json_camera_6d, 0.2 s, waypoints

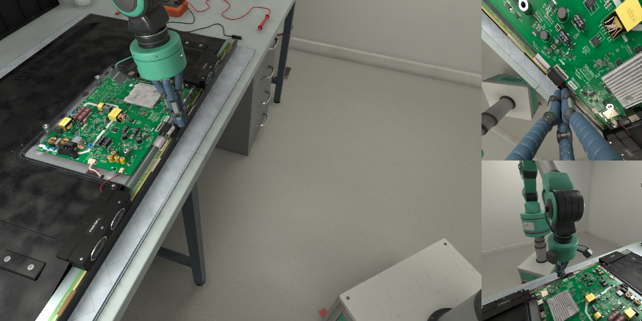R -144 -96 797, 13 70 71, -95 -12 29, 2. Camera 581, 4 -67 -75
{"arm": {"position": [-0.144, -0.096, 0.797], "rotation": [-0.289, 0.707, -0.645, -0.949, -0.123, 0.291], "gripper": 0.002}}

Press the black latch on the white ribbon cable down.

{"arm": {"position": [-0.143, -0.088, 0.806], "rotation": [-0.289, 0.710, -0.642, -0.949, -0.126, 0.288], "gripper": 0.000}}
